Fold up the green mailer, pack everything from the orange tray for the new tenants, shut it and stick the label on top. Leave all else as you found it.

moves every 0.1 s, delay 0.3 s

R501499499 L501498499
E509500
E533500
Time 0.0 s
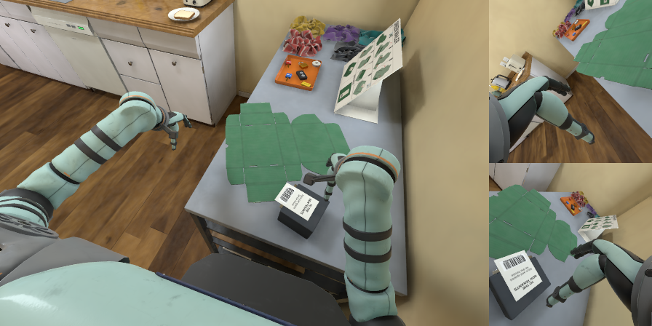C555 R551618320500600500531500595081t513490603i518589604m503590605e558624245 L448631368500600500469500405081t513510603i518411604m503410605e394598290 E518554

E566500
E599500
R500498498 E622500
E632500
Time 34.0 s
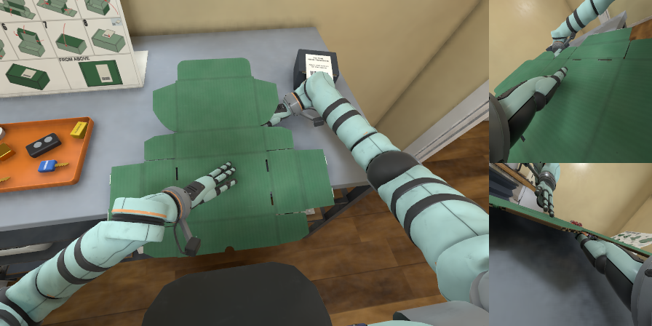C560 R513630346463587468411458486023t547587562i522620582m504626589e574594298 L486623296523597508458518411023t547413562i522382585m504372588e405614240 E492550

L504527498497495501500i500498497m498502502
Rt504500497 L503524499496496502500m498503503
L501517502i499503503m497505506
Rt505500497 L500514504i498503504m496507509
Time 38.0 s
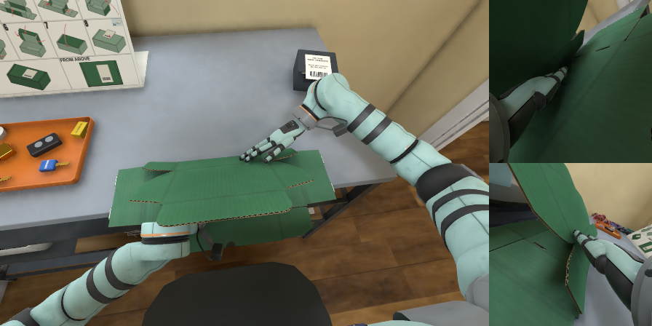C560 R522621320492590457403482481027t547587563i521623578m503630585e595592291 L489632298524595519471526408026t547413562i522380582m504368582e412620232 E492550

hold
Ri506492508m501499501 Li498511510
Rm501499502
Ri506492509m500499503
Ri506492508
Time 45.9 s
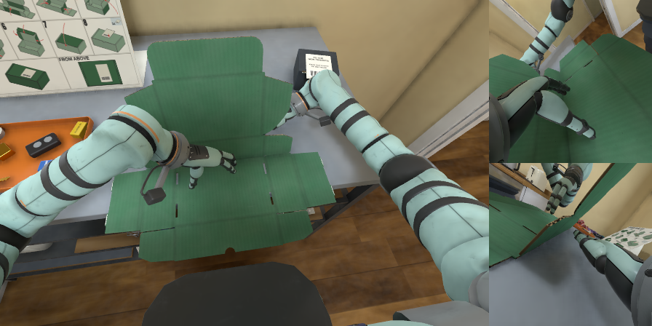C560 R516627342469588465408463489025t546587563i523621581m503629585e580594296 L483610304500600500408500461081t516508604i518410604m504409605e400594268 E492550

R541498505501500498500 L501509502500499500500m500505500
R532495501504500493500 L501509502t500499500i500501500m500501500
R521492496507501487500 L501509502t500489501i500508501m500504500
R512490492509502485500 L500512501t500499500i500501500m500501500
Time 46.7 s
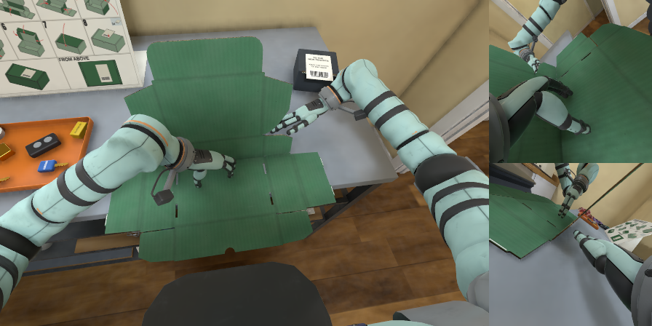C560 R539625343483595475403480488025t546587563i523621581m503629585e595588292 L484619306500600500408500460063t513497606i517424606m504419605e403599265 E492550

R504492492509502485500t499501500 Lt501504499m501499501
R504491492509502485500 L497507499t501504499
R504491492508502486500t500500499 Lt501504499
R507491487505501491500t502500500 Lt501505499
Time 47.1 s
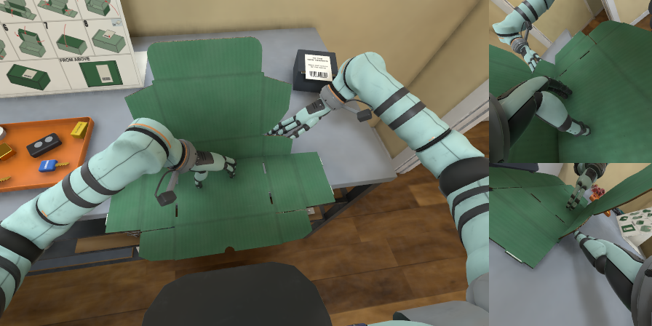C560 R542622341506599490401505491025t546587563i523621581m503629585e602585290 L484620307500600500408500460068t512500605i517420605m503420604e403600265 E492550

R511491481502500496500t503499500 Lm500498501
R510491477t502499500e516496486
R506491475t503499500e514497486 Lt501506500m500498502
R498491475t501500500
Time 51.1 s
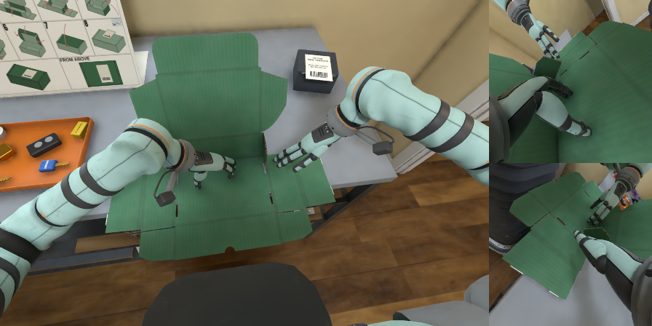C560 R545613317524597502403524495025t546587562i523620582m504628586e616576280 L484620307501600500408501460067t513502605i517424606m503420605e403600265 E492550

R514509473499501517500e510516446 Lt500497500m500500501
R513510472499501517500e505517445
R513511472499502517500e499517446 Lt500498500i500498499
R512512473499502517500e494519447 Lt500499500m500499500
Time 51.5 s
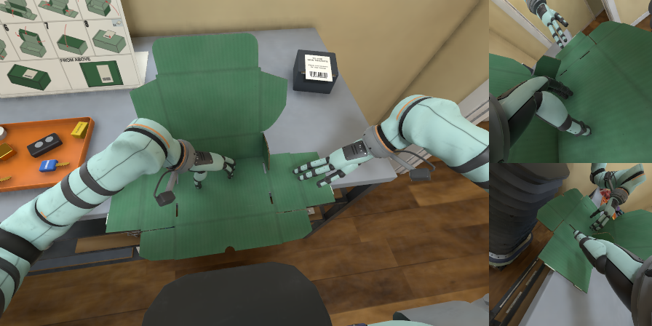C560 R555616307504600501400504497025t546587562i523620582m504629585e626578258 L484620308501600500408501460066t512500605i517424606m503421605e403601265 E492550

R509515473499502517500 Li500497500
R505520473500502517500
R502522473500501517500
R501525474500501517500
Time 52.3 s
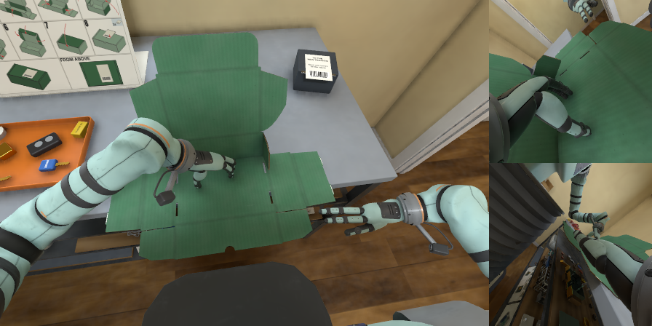C560 R562630283452588502412452502025t546587562i523620582m504629585e618594215 L484620308501600500408501460067t512501604i517422606m503421605e403600265 E492550

R493520499499500505500
R498504500
Li500498499
R500499500500500500500
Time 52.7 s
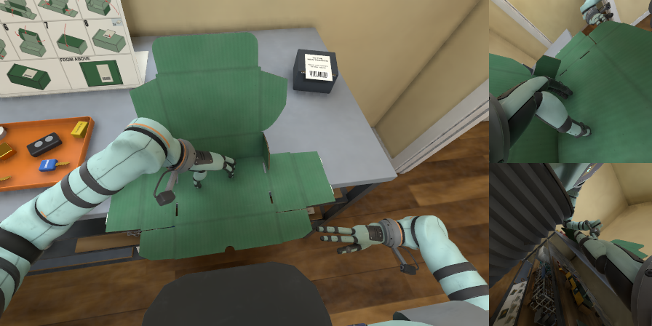C560 R558647278432574503426432502025t546587562i523620582m504629585e607604212 L484620308501600500408501460067t512501604i517422606m503421605e403600265 E492550

R499499500
hold
hold
hold
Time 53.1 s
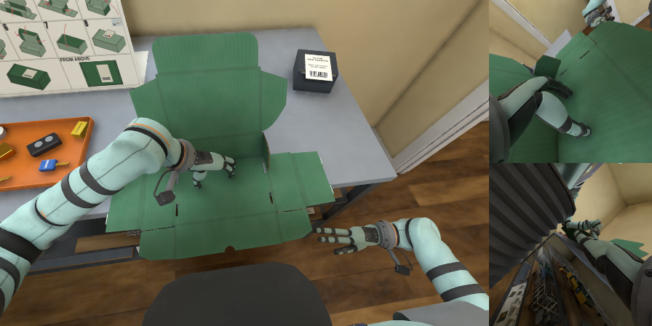C560 R558649278432573503427432503025t546587562i523620582m504629585e607605213 L484620308501600500408501460068t513501604i517422605m503421604e403600265 E492550

hold
R499498499
hold
R499499500
hold
R498499500
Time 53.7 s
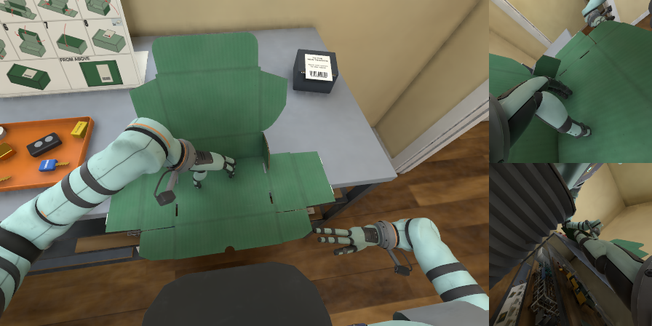C560 R557648277432573503427432503025t546587562i523620582m504629585e607605213 L484620308501600500408501460068t513501604i517421605m503421604e403600265 E492550

R483498499
R463498497
R453498496500500501500
R451498497e474516495
R451498496500500501500
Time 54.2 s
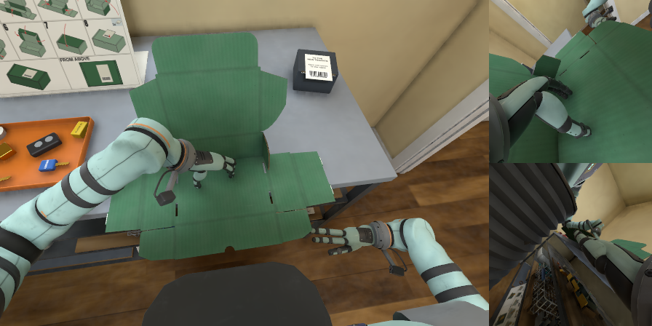C560 R552648277432573502427432503025t546587562i523620582m504629585e605606212 L484620308501600500408501460068t513502604i517421605m503421604e403600265 E492550

R452498496501500502500
R452498496
R453498497500500501500
R469490496
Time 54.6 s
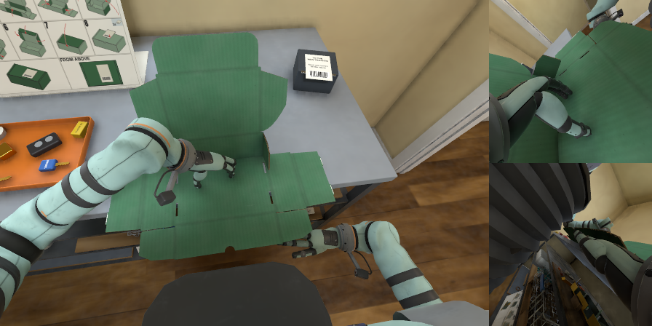C560 R530648275430572502428430503025t546587562i523620582m504629585e595613210 L484620308500600500408501460068t513501604i517421605m503421604e403600265 E492550

R489481494e496499493
R498477497500500502500e501497495
R498477503500500504500
R497477509
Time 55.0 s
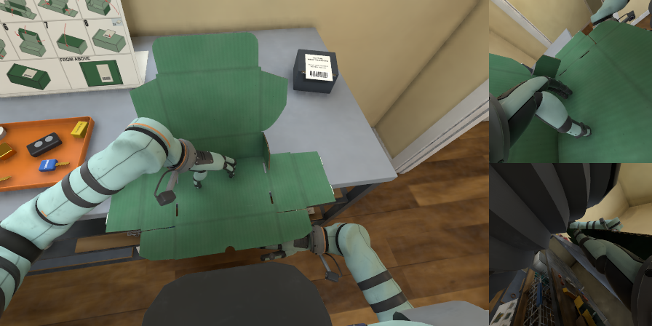C560 R514645274430571503429430502025t546587562i523620582m504629585e586617209 L484620308500600500408500460068t513501604i517421605m503421604e403600265 E492550

R496478514500500502500
R497480517500501500500m497504496
R499481519499502496500m496506494
R501483520499503491500m496508491
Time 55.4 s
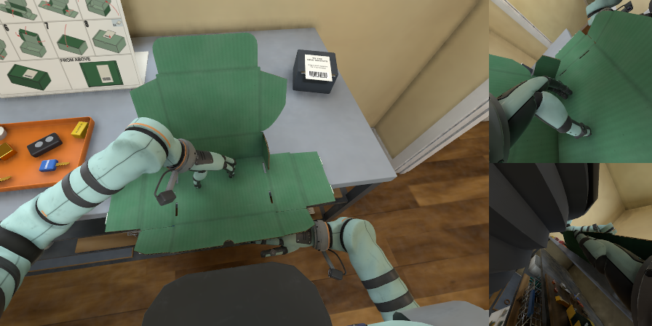C560 R513636276427569503431427502023t546587562i523620582m507624591e586616209 L484620308500600500408500460068t512502604i517421605m503421604e403600266 E492550

R504485520499503486500m494508491e514501526
R506487519498503483500m492508491e516499530
R506490517497503482500m490507492e516497532
R505494515497503482500m489506494
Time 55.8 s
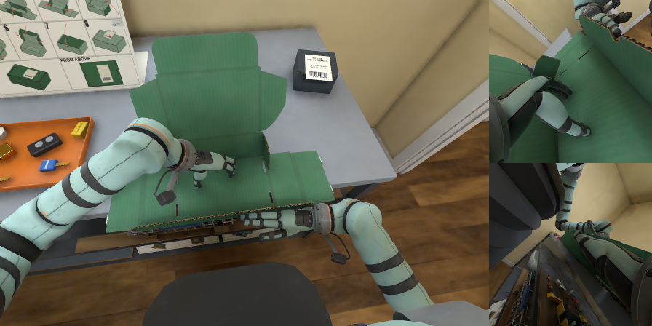C560 R514630283435576504424435503023t546587562i523620582m512624590e590618217 L484620308500600500408500460068t512501604i517420605m503421604e403600266 E492550

R505497514498504482500m488504495
R503498511498503488500m488502497
R501499505499502495500m488499501
R501500502m488499501
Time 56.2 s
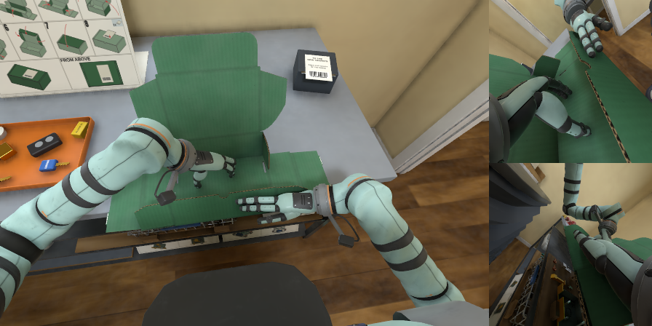C560 R517627290458590504410457506027t546587562i523620582m510633580e597616231 L484620308500600500408500460068t512501604i517420605m503421604e403600266 E492550

Rm488498501
Rm488497502
Rm489496504 L499507499500500500500
Rm489495505
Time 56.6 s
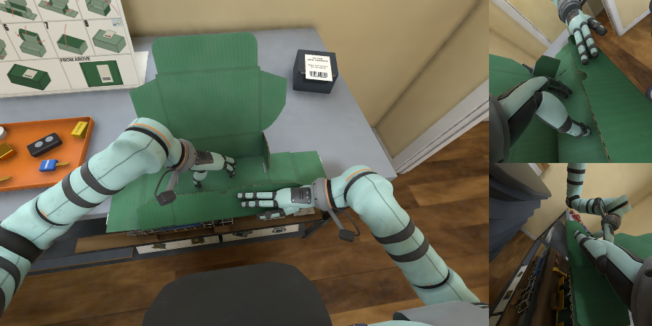C560 R518626291464593504407464507027t546587562i523620582m506633580e599615237 L484620308500600500408500460068t512501604i517420605m503420604e403600266 E492550

Rm490495506
Rm490494507
Rm490494507
hold
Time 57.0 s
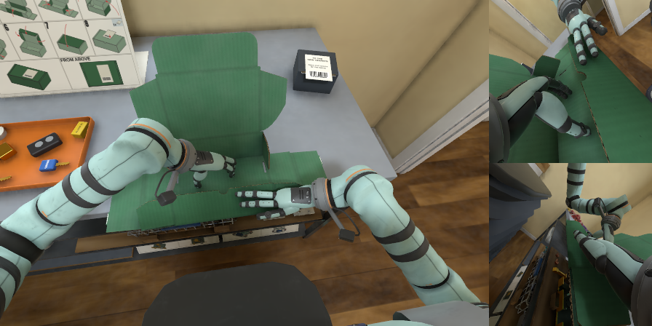C560 R518626291464593505407464507028t546587562i523620582m503634579e599615237 L484620308500600501409500460068t512501604i517420605m503420604e403600266 E492550

Rm491493507
Rm491492508
Rm491492509
Rm492493508
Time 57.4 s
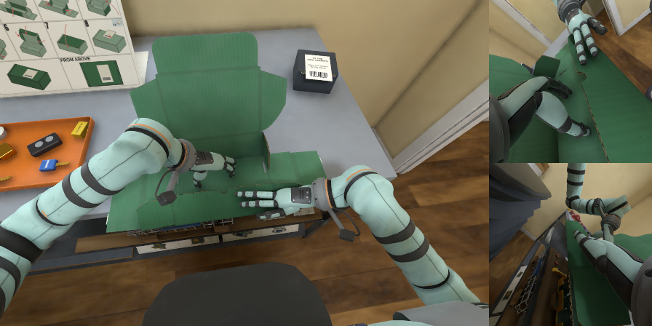C560 R518626291464593505407463507027t546587562i523620582m503633581e599615237 L484620308500600501409500460068t512501604i517420605m503420604e403600266 E492550

Rm492492508
Rm492492509
R501502502498502498500m492491509
Rm492490510
hold
Rm493489511
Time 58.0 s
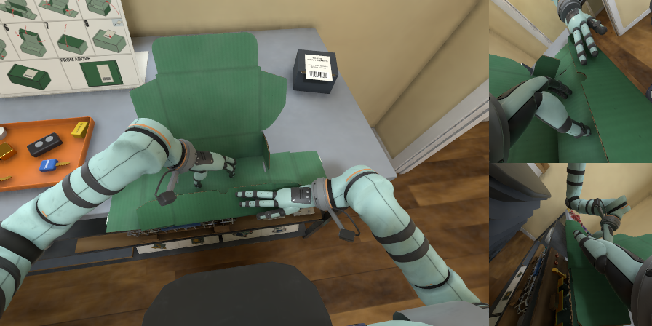C560 R518626291463593505407463507027t546587562i523620582m503632581e599615237 L484620308500600501409500460068t512501604i517420605m503420604e403600266 E492550

Rm493488511
Rm493488512
hold
hold
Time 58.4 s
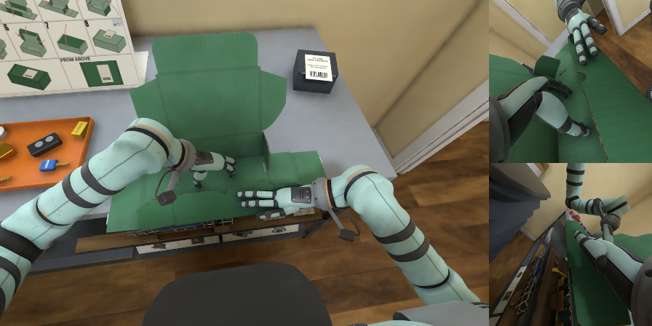C560 R518626291464593504407463507027t546587562i523620582m503631582e599615238 L484620308500600501409500460068t512501604i517420605m503420604e403600266 E492550

Rm494487512
Rm494487513
Rm494486513
hold
Rm494485514
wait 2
Rm494485514
hold
Rm494484514
hold
Rm494484515
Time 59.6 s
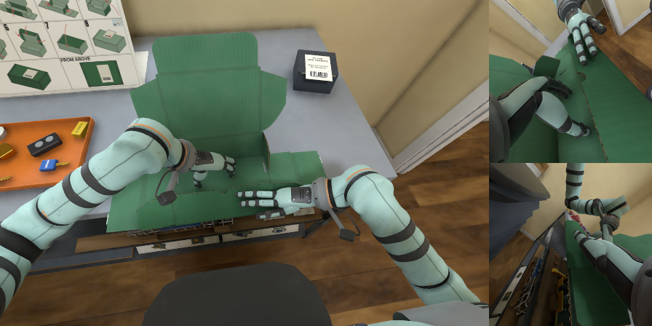C560 R518625291463593504407463507026t546587562i523620582m503630584e599615238 L484620308500600501409500460068t512501604i517420605m503420604e403600266 E492550

Rm494484514
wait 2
Rm494484514
hold
Rm495484514
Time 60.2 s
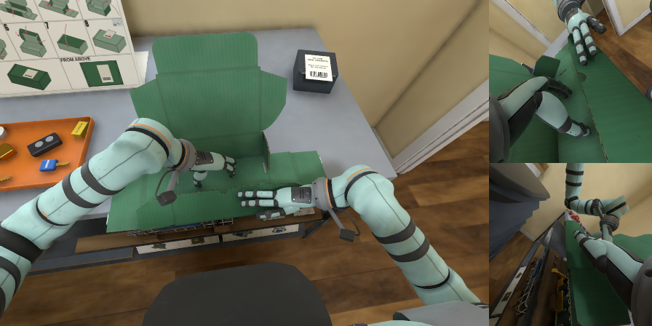C560 R518625292463593505408462508025t546587562i523620582m504629586e599615237 L484620308500600501409500460068t512501604i517420605m503420604e403600266 E492550

hold
Rm495483514
hold
hold
hold
Rm494484514
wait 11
R499506496499500505500
R497507491500499512500
R496507489500499515500e487505469
R495508488500499516500m497491507e484505469
R495510485500499516500e484503469
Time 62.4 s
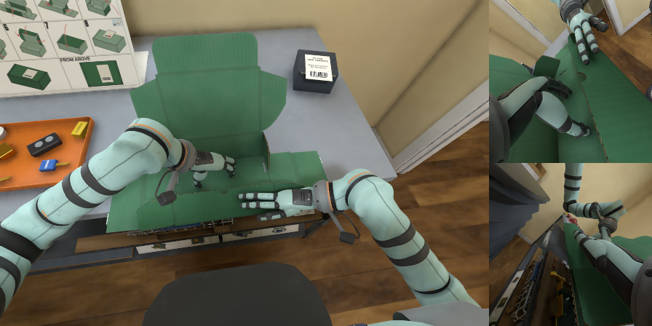C560 R517626290456589504411455506023t546587562i523620582m501625590e599616235 L484620308500600501408500460068t512501604i517420605m503421604e403600265 E492550

R495512481500499515500m498497502
R496515479500499513500m498501499
R497516480500498509500m499501498
R498510488500499504500m504510492
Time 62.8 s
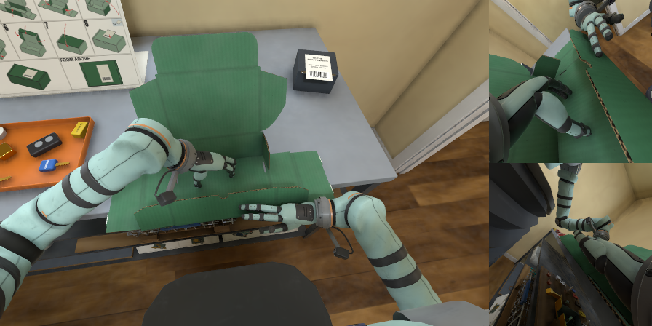C560 R514629284434575504425434504019t546587562i523620582m499617597e592617221 L484620308500600501408500460068t512501604i517420605m503421604e403600265 E492550

R500503496500500501500m506511491
Rm505509492
R500499500m503504495
R503499501m501501499
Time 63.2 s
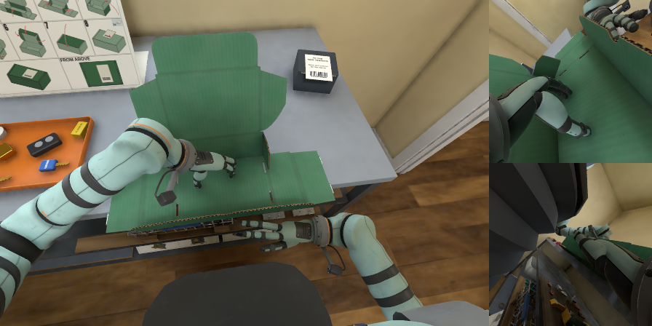C560 R513634277426567503433426502022t547587562i523620582m499622593e588617211 L484620308500600501408500460068t512501604i517420605m503421604e403600265 E492550

R519498501m501500500
R537498502
R545497502500499499500m500501499
R544496502500500497500m500502497
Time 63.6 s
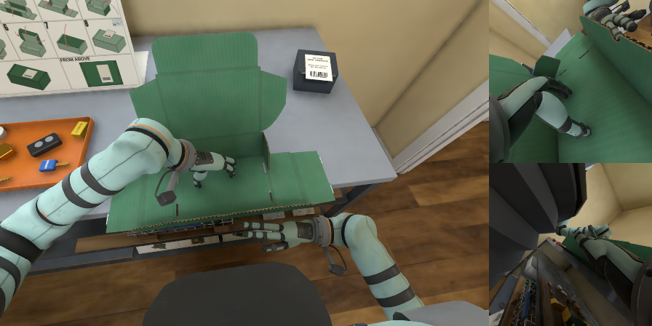C560 R515634277426567503433426502024t546587562i523620582m503627589e588617211 L484620308500600501408500460068t512501604i517420605m503421604e403600265 E492550

R535495502499501491500m500503497e522484498
R526495501499500485500m500502497
R519494500499500483500m500502498
R514494500499501483500m500501498
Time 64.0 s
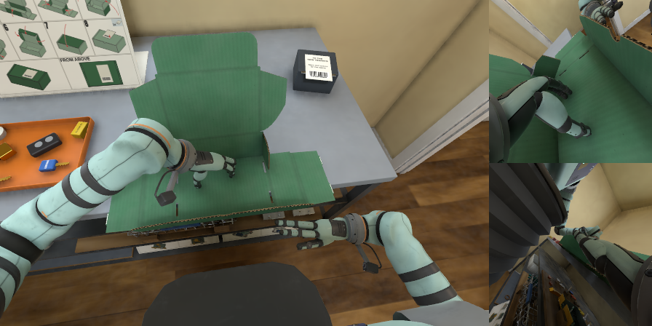C560 R532633278427568503432427502025t546587562i523620582m504628587e600610211 L484620308500600501408500460068t512501604i517420605m503421604e403600265 E492550

R512494499499501482500m500499500
R512494500499501482500m500499500
R513493501499501483500
R513493504500500484500
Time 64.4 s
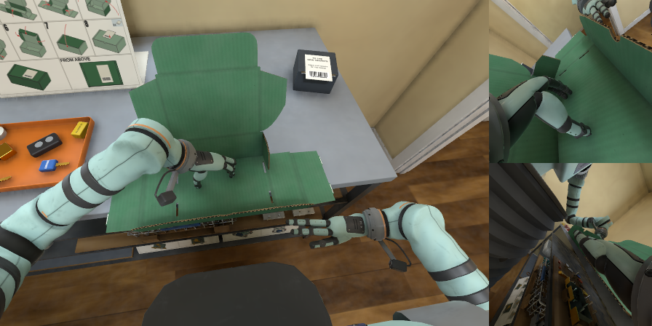C560 R543632278449586502414449504025t546587562i523620582m504629585e609603212 L484620308500600501408500460068t512501604i517420605m503421604e403600265 E492550

R513494512500498490500
R511493520500497496500e510496526
R506492524500496498500e506500531
R500492526500495499500
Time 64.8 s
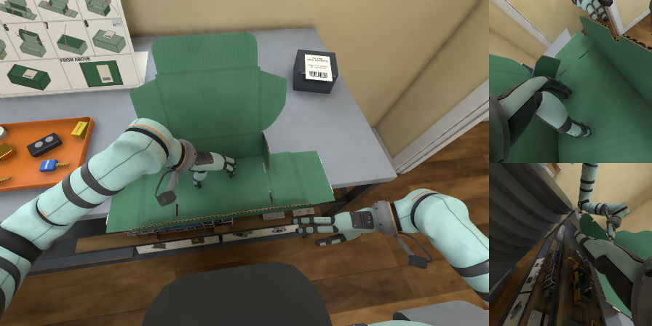C560 R549629280472596502404472505025t546587562i523620582m504628585e618595216 L484620308500600501408500460068t512501604i517420605m503421604e403600265 E492550

R494492525500496500500m500499501
R489492523500496500500
R484492521500496500500m497500501
R480493518500496500500
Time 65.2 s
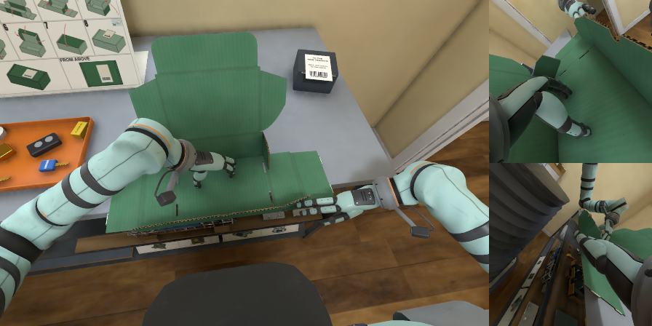C560 R551627291474597500403474499025t546587562i523620582m506628586e621594230 L484620308500600501408500460068t512501604i517421605m503421604e403600265 E492550

R477494513500496501500m497501500
R475496508501495501500m497502498
R473498501501494500500
R473500495500493500500
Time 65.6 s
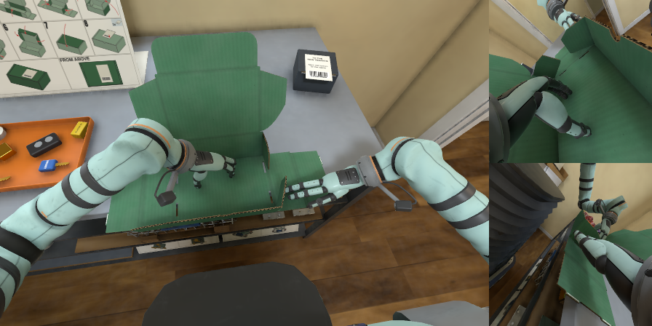C560 R544624299475597498404474492024t546587562i523620582m504627588e620595245 L484620308500600501408500460068t512502604i517421605m503421604e403600265 E492550

R476502488500493500500m499502498e487511510
R481504485500493500500m501501499
R489502490
R496500496
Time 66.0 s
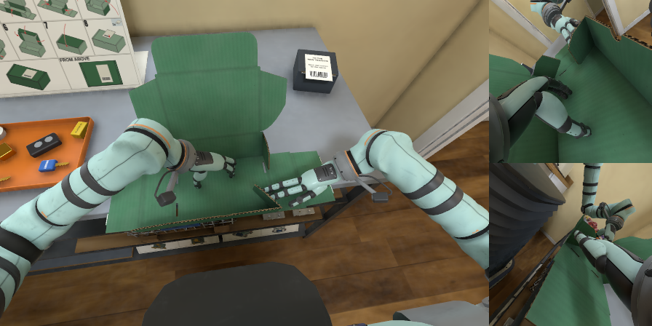C560 R533624299475597495405474482025t546587562i522620582m502629586e615598255 L484620307500600501408500460068t512502604i517421605m503421604e403600265 E492550

Rm501500500
Ri501500499
hold
R501499501
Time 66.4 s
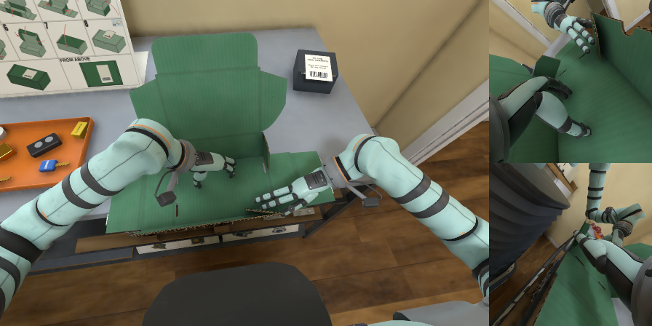C560 R529625295475597494406474478025t546587562i522620582m503629585e612601256 L484620308500600501408500460068t512501604i517421605m503421604e403600265 E492550

R508496507500503500500
R517494514500506500500i501501499
R523495513500507500500
R527496509501507500500i500500501
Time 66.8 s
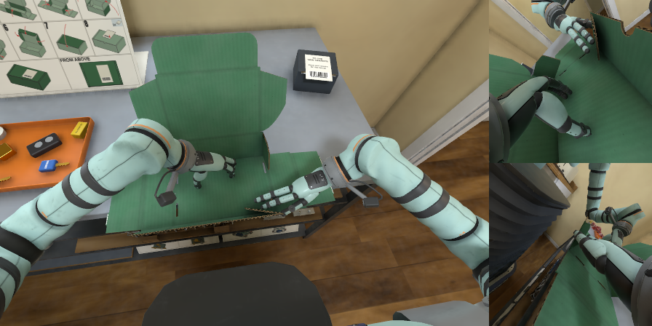C560 R530625296475597494406474479025t546587562i522620581m503629585e613601256 L484620308500600501408500460068t512501604i517420605m503421604e403600265 E492550

R532497508501505499500
R533499512e509490493
R522499527e500496513
R509499542e492499533
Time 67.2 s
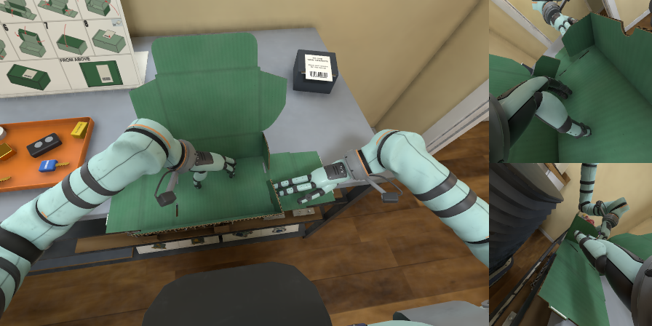C560 R541623301474596497404474488026t546587562i523621580m503629585e617596252 L484620308500600501408500460068t512501604i517420605m503421604e403600265 E492550

R500499549499500498500e486499543
R496499549498499498500
R492499543493498498500
R489501537487496497500
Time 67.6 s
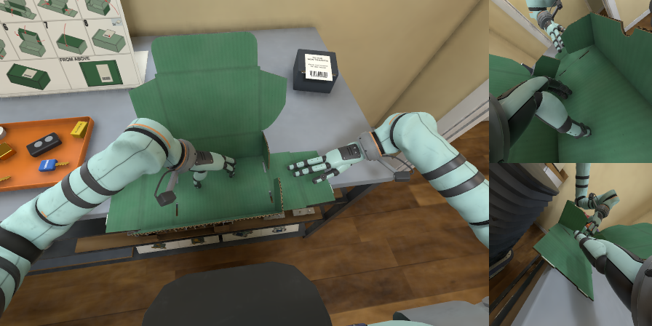C560 R549623315474597497404474489026t546587562i523621581m503629585e618593257 L484620308500600501408500460068t512502604i517421605m503421604e403600265 E492550

R488502531485495497500
R487502527485495497500
R485502525485495497500
R480502522486495497500
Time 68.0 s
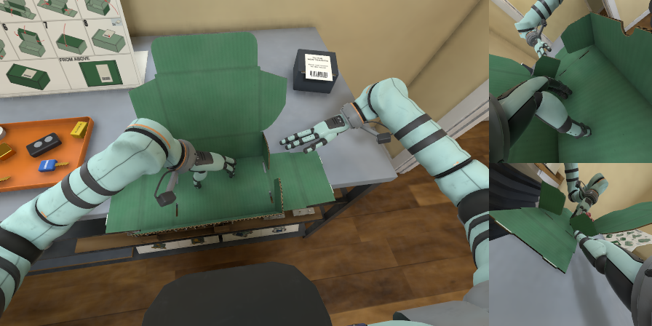C560 R546624333478596481404475488026t546587562i523621581m503629585e609591278 L484620307500600501408500460068t512502604i517421605m503421604e403600265 E492550

R470501512491496498500
R461500501496498499500
R458499495
R461498494
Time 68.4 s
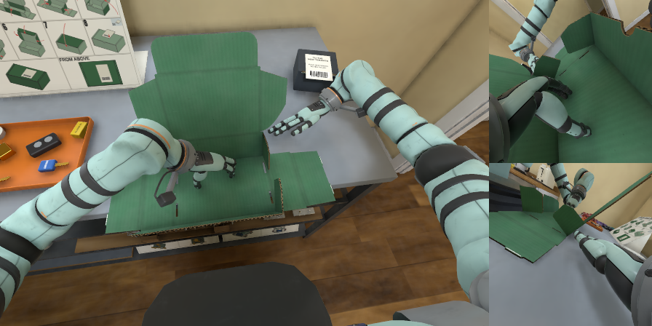C560 R539625342483589459404475486026t546587562i523621581m503629585e592585297 L484620307500600501408500460068t513502604i517421605m503421604e403600265 E492550

R476499496
hold
hold
hold
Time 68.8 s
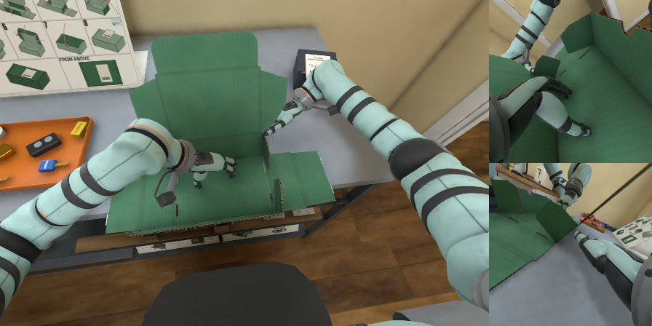C560 R522625341484589456404476485026t546587562i523621581m503629585e582587301 L484620307500600501408500460068t512501604i517420605m503421604e403600265 E492550

hold
R500498493
R501498487
R502497488
R501495492
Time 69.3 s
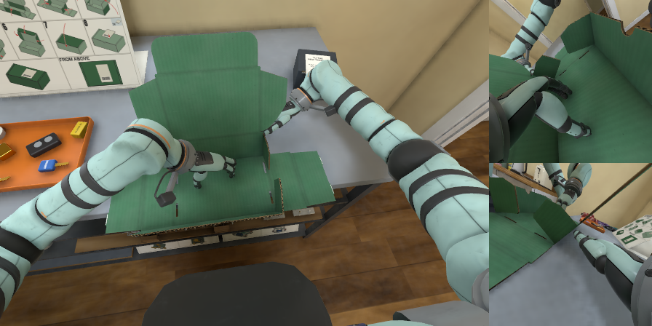C560 R522626341484589457404475486026t546587562i523621581m503629585e581587301 L484620307500600501408500460068t512501604i517420605m503421604e403600265 E492550

R500494494
R501494494t501500500
R501494493
R500494493t501500500
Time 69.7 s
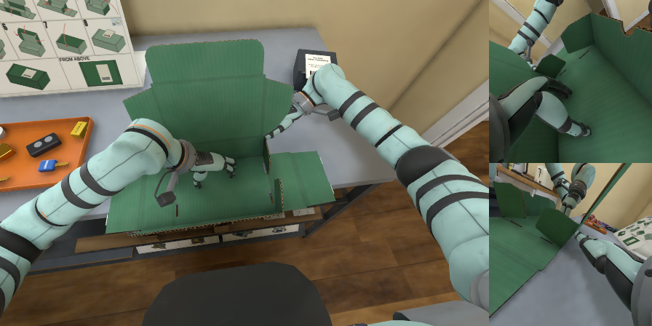C560 R522624336484589457404476486025t545587562i523621581m503629585e586589298 L484620307500600501408500460068t512501604i517420605m503421604e403600265 E492550

hold
R499499500t502500500
R499500501
R499500501t502500499
